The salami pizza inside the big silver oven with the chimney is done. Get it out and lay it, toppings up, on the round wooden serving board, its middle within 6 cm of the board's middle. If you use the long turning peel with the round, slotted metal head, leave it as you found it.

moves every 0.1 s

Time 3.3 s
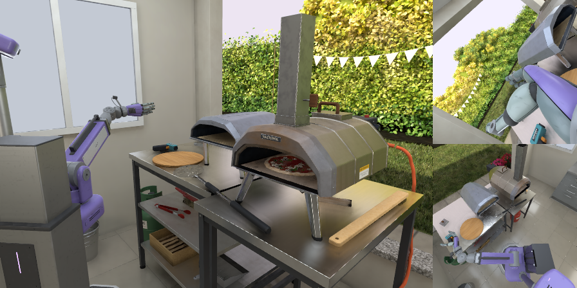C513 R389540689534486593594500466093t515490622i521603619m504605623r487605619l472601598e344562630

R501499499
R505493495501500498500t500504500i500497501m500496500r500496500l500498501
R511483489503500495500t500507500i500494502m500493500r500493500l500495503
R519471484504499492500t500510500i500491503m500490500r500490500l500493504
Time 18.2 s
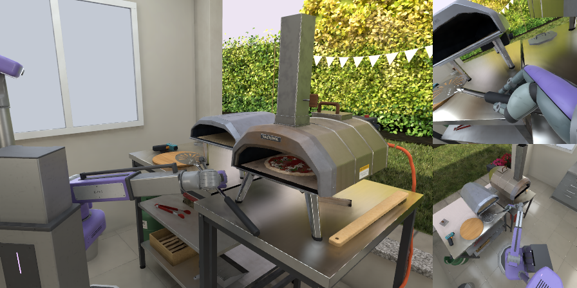C513 R494611548455545577586499551018t518525622i522559622m503557623r488546615l477537598e470596501

R479478471499507499500
R475477464499508499500
R474475461500508499500
R475474461500509499500
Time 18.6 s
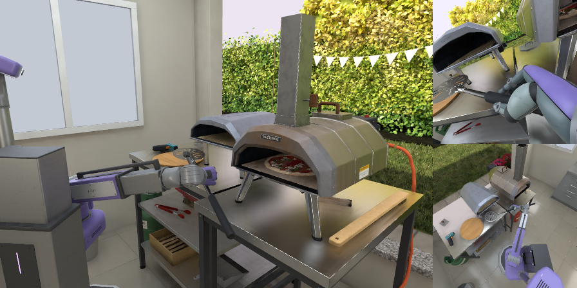C513 R484600531466545583592498539018t518525622i522560622m503557623r488546615l477536597e455589489

R476471461500510499500
R477467463501510499500
R478464464502512499500
R480463466503513500500
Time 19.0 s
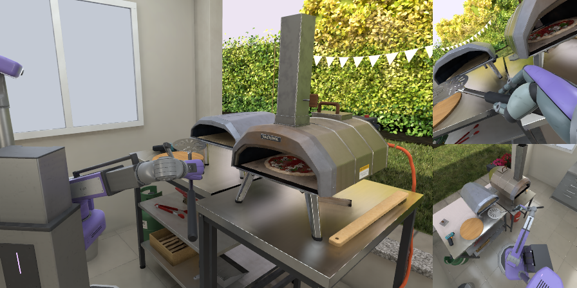C513 R475586515482542589598496522018t518525622i522560622m503557623r488545615l477536597e439580477

R482462468503514500500
R485462470503514500500
R488463475503515500500
R491465479503516500500
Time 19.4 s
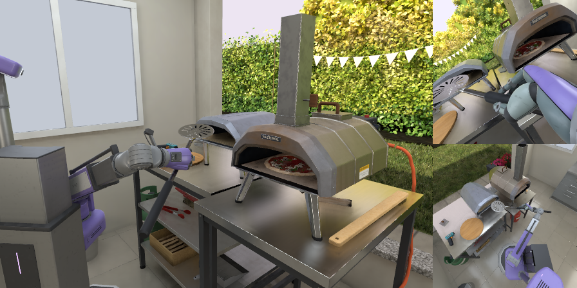C513 R469571502503536593600495499018t518525622i522560622m503557623r488545615l477536597e425569469

R495467484502517499500
R499469488502518499500
R501473492501518500500
R501476493500518500500
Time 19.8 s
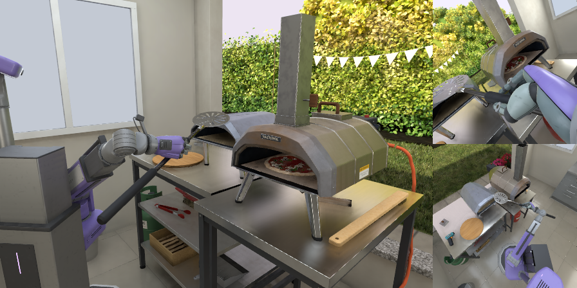C513 R470558496527533590596495473018t518525622i522560622m503557623r488545615l477536597e414561471

R499478493499519500500
R497480493498519501500
R495482492498519501500
R494484491498519501500
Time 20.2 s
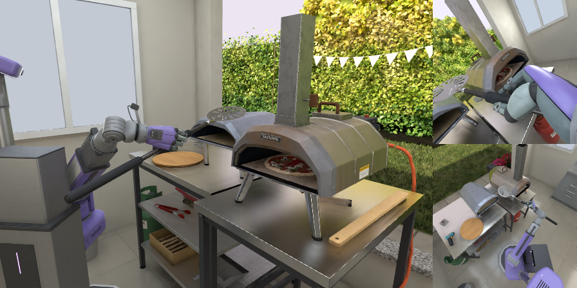C513 R469550492551533579585495447018t518525622i522560622m503557623r488545615l477536597e406554479

R492485489498519501500
R490485488498519501500
R488486486499519502500
R488488485499518502500
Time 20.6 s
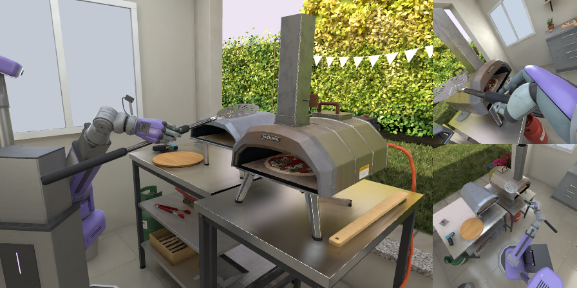C513 R466545485571535562567496426018t518526622i522560622m503557623r488545615l477536597e398549486

R487488483499518502500
R487489482498519502500
R487491480498518502500
R487492479499517502500
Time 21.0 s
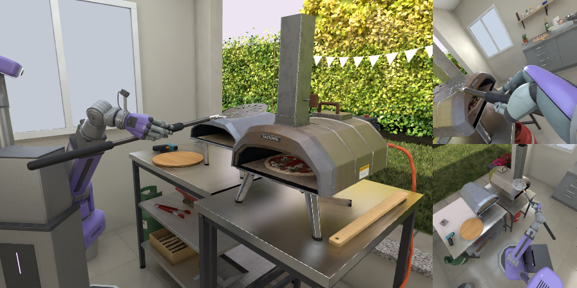C513 R460541476584536541545496411018t518526622i522560622m503557623r488545615l477536597e392546491

R488493478499517503500
R489495478499516504500
R489499477499515505500
R490502477499514506500
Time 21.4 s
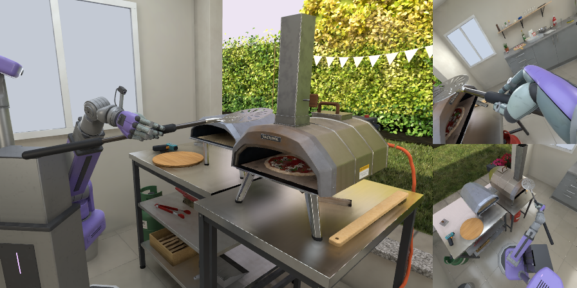C513 R455540464590539521524496403018t518526622i522560622m503557623r488545615l477536597e390543492

R491508480499513508500
R492515482499511510500
R496524486499506511500
R501530490499502512500
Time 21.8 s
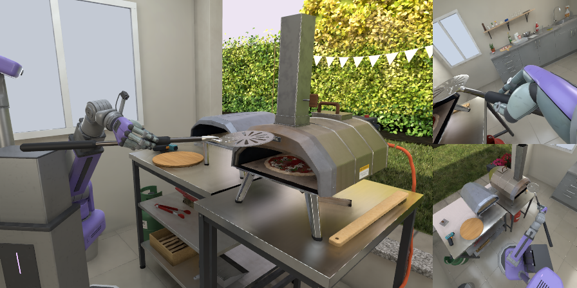C513 R453547457587549509512497401018t518526622i522560622m503557623r488545615l477536597e391544492

R508533495499497512500
R515532499499493510500
R522530502500490508500
R525526503500488506500
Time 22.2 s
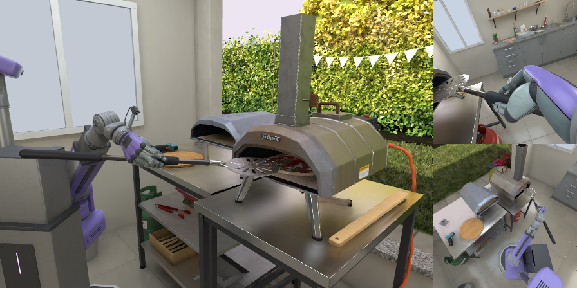C513 R460563456578560518523499403018t519526622i522560622m503557623r488545615l477536597e397552487

R523520504499489504500
R517513503499492502500
R508506503500495502500
hold
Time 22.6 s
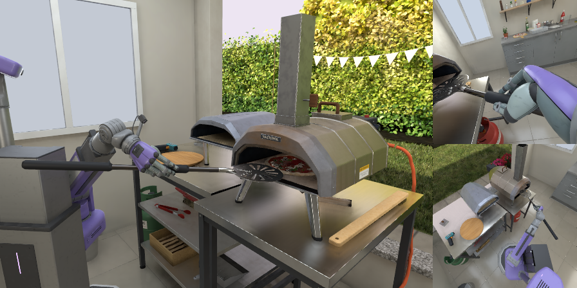C513 R466569457575561526534499406018t519526622i522560622m503557623r488545615l477536597e402556483

R499498501
hold
R499499501499500502500
R499506503497498502500
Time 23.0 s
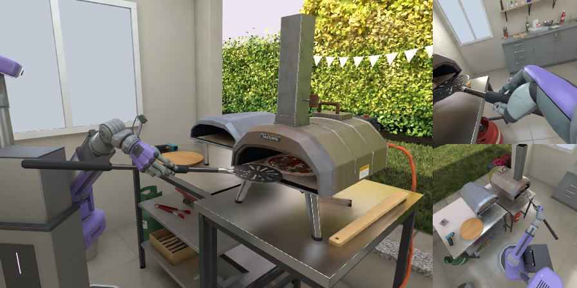C513 R466569457574562526534498406018t519526622i522560622m503557623r488545615l477535597e402556483

R499514505494496501500
R502514504495496501500
R507509502498496501500
R515503502500495501500
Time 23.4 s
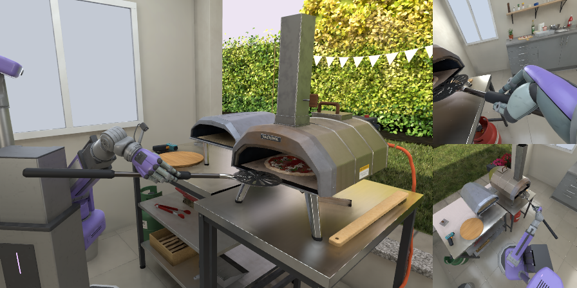C513 R468575458573563527539493408018t519526622i522560622m503557623r488545615l477535597e402562483

R521500505500494502500
R529498507500493502500
R534498509500492501500
R535498515499493501500
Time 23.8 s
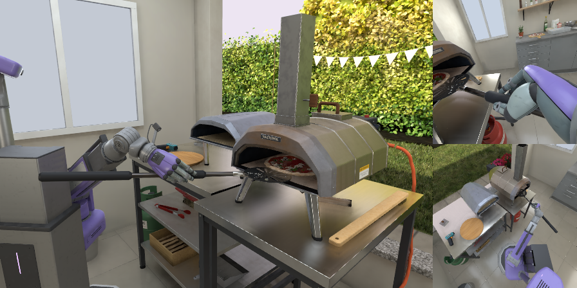C513 R482575462569563535550494413018t519526622i522560622m503557623r488545615l477535597e413561480

R533498521499495501500
R534498524500496502500
R534498522500496502500
R535498521499496501500
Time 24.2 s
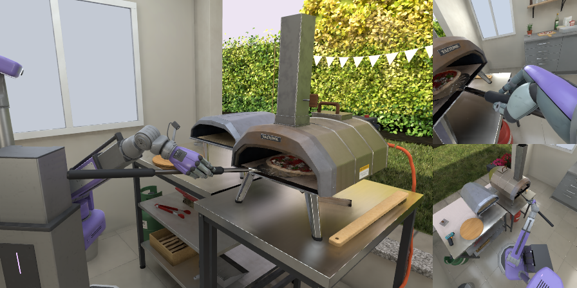C513 R497575471567563539555494416018t519526622i522560622m503557623r488545615l477535597e426560484

R535498520499496501500
R535498520500497501500
R536498521500497501500
R536498521500496501500
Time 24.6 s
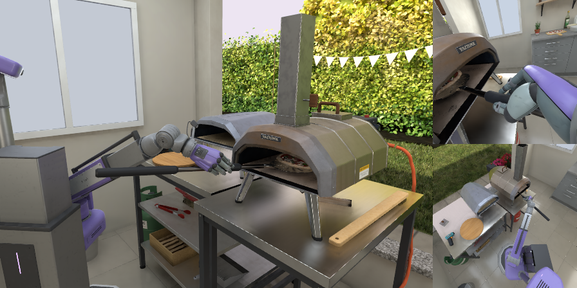C513 R513575480565563542558494419018t519526622i522560622m503557623r488545615l477535597e440560489

R535498520499496501500
R531498518499497501500
R527498517500497501500
R520498513500497501500
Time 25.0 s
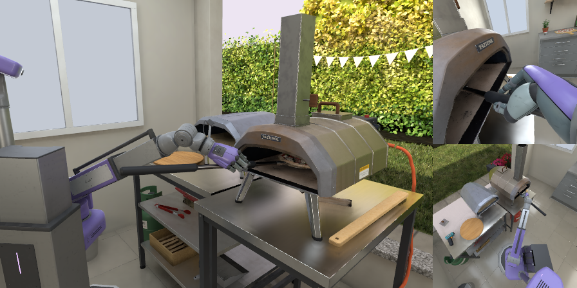C513 R526575487563563545562494422018t519526622i522560622m503557623r488545615l477535596e453559493

R513498509
R505498504501499498500
R499498501503499494500
R494498498504499493500
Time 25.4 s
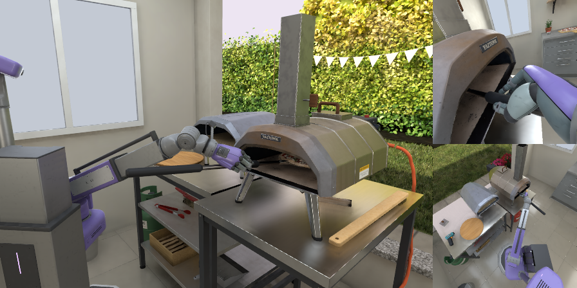C513 R528575488566558548563493422018t519526622i522560622m503557623r488545615l477534596e456561493

R490496494504500494500
R483496488503500495500
R475497483502500495500
R466497480502502496500
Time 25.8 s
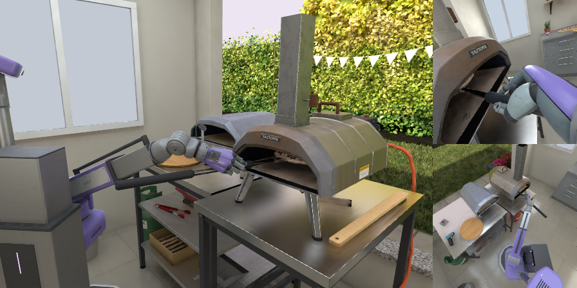C513 R522575483569553550562492422018t518526622i521560622m503557623r488545615l477534596e448564488

R460497480501505497500
R457497480501506498500
R458497480501506499500
R458497480501507499500
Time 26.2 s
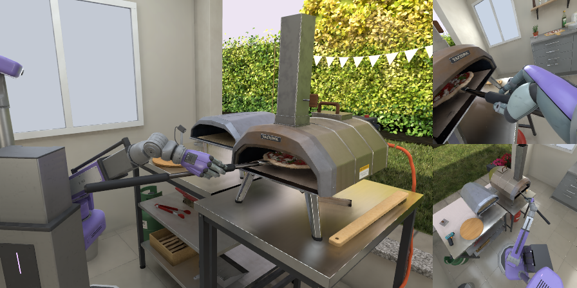C513 R503574472574551543555491417018t518526622i521560622m503557623r488545615l477534596e432566485

R459498481501507498500
R459497481501506498500
R460496482501506498500
R463497483500506498500
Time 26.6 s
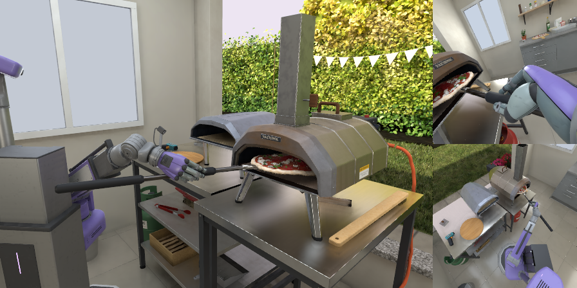C513 R486574464578551536547491412018t518526622i521560622m503557623r488545615l477534596e416567482

R467497485500505498500
R474496488501504498500
R482496492501503499500
R491498497
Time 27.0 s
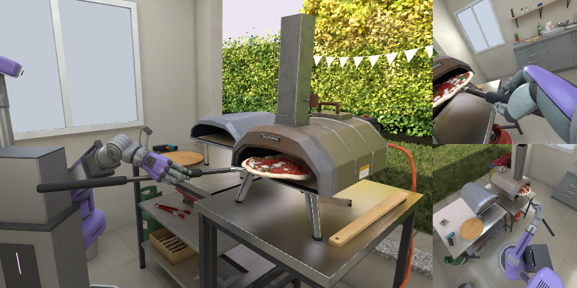C513 R476574458580551532542491410018t518526622i521560622m503557623r488545615l477534596e407567481

R496498500
R499497501
R499497501501500497500
R499497501501500496500
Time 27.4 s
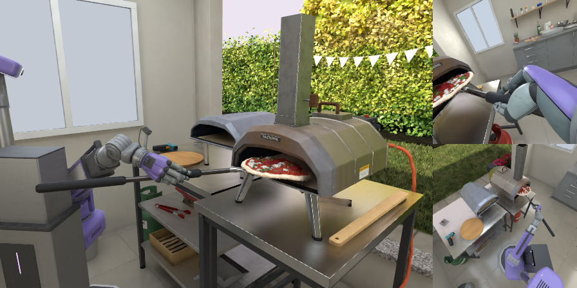C513 R476574458580550532542491410018t518526622i521560622m503557623r488545615l477534596e406567481

hold
R499498501
hold
R499498501501500497500
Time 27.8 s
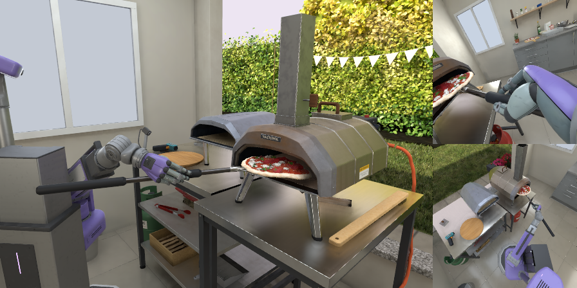C513 R476574458581549532542491410018t518526622i521560622m503557623r488545615l477534596e406567481

hold
hold
hold
hold
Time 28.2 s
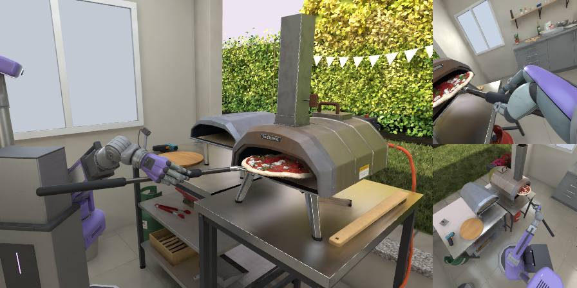C513 R476574458581548532541491409018t518526622i521560622m503557623r488545615l477534596e406568481

R493493502500501499500
R485489503499503499500
R478486504499505499500
R474486503499507498500
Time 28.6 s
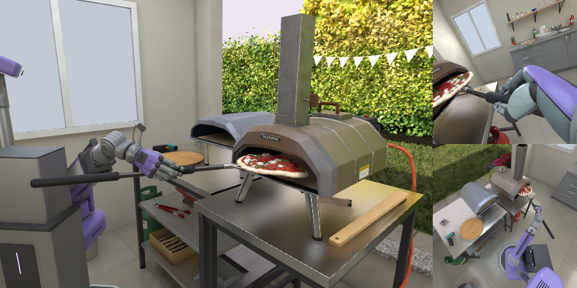C513 R469570459582550527536490407018t518525622i521560622m503557623r488545615l477534596e402565484

R475490501499508498500
R477494498499509498500
R481497496500509499500
R486498494501509498500
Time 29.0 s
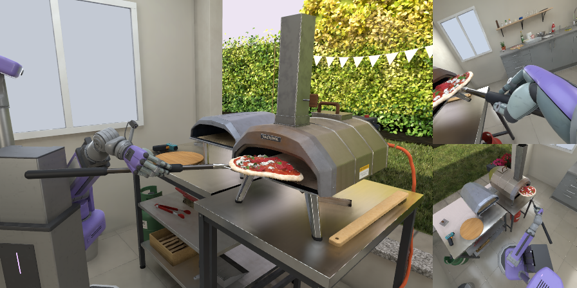C513 R461569457585550515524489404018t518525622i521559622m503557623r488545615l477534596e395565489

R490499492500508498500
R492498490500508498500
R495498488500507499500
R498497487500507498500
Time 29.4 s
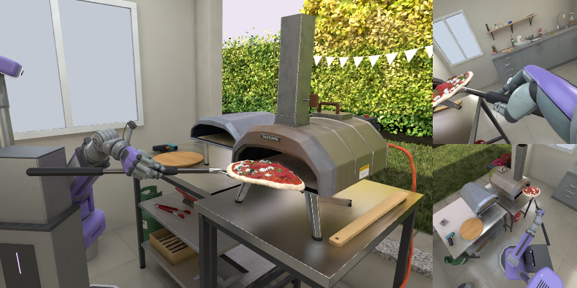C513 R458569451586550506513488402018t518525622i521559622m503557623r488545615l477534596e394565489

R501498486501507498500
R503498485501506498500
R504499484501506498500
R505498484501506498500
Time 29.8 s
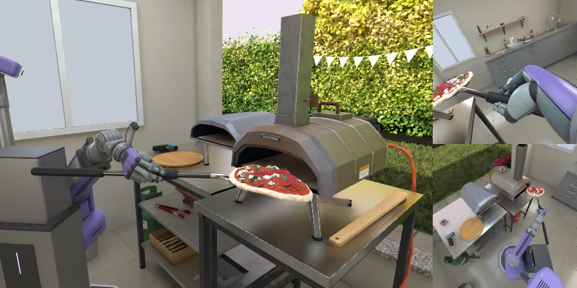C513 R460569445587550500505490401018t518525622i521559622m503557623r488545615l477534596e397564486

R505498486501505498500
R505498487500504498500
R504498490500503498500
R503498494500503497500
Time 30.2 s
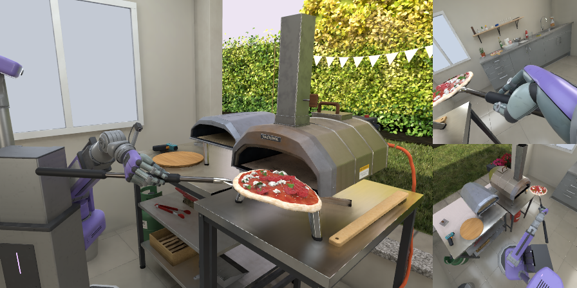C513 R462569438586550494499491400018t518525622i521559622m503557623r488545615l477534596e401564483

R501498498
hold
hold
hold
R499498501499500498500
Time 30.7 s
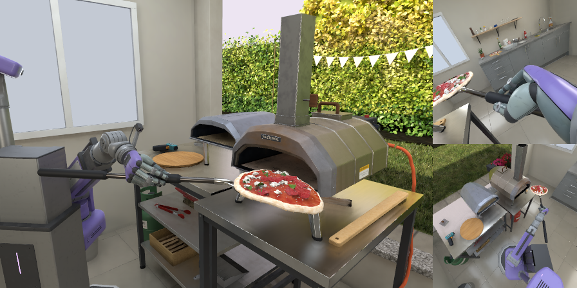C513 R463569438587549493498491400018t518525622i521559622m503557623r488545615l477534596e402564483

R499497501
R500493501499500495500
R501490501499500493500
R502489501499500492500
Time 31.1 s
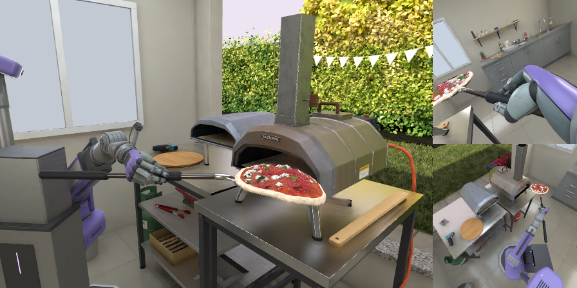C513 R463567437589545493497490401018t518525622i521559622m503557623r488545615l477534596e402564483

R501490501500500493500
R500493501500500495500
hold
hold
